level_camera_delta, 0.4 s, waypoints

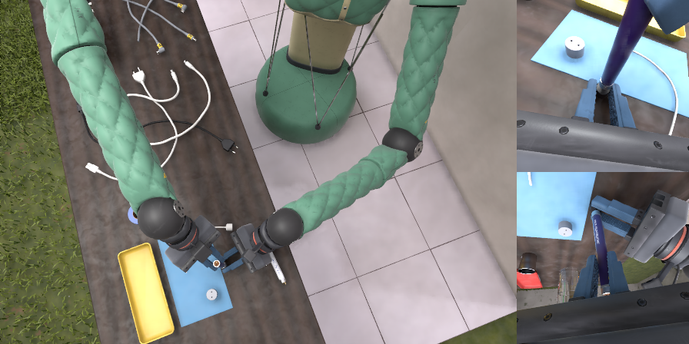R -94 839 26, 43 82 -38, 67 -1 74, 14. L -81 948 23, -72 56 -40, -49 0 87, 18. Camera 966, 1 96 28, 100 -1 0

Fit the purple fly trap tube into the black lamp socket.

R500504500500500500486 L501500500500499500497
